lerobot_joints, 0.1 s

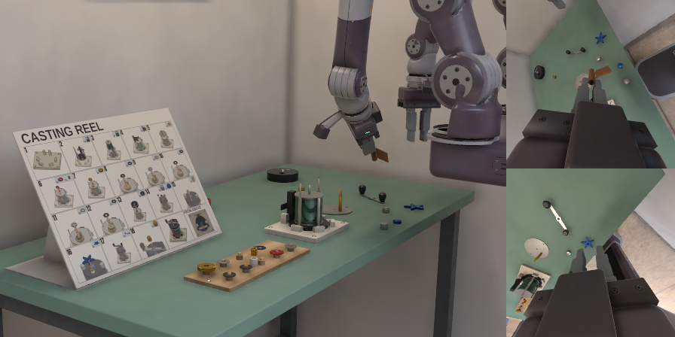R joints 11 10 22 127 1 21 33, 325 -241 1022, -1 1 -100, -71 -71 0, 23. L joints 0 21 19 135 96 45 132, 330 31 1037, 12 -71 -70, -67 46 -58, 11. Torso joints 790. Base. Camera -420 1584 1348, 55 -81 -21, -83 -56 1
{"right_j1.pos": 11.4, "right_j2.pos": 9.9, "right_j3.pos": 22.1, "right_j4.pos": 126.9, "right_j5.pos": 1.0, "right_j6.pos": 21.5, "right_j7.pos": 32.6, "right_grip.pos": 24, "left_j1.pos": 0.0, "left_j2.pos": 21.2, "left_j3.pos": 18.8, "left_j4.pos": 135.5, "left_j5.pos": 95.6, "left_j6.pos": 45.3, "left_j7.pos": 132.0, "left_grip.pos": 12, "t1.pos": 790.1, "forward.pos": 0.0, "left.pos": 0.0, "turn_left.pos": 0.0}

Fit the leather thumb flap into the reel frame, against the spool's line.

{"right_j1.pos": 11.3, "right_j2.pos": 9.9, "right_j3.pos": 22.1, "right_j4.pos": 126.9, "right_j5.pos": 0.6, "right_j6.pos": 21.5, "right_j7.pos": 33.1, "right_grip.pos": 24, "left_j1.pos": 0.0, "left_j2.pos": 21.2, "left_j3.pos": 18.8, "left_j4.pos": 135.5, "left_j5.pos": 95.6, "left_j6.pos": 45.3, "left_j7.pos": 132.0, "left_grip.pos": 9, "t1.pos": 790.1, "forward.pos": 0.1, "left.pos": 0.2, "turn_left.pos": 0.0}
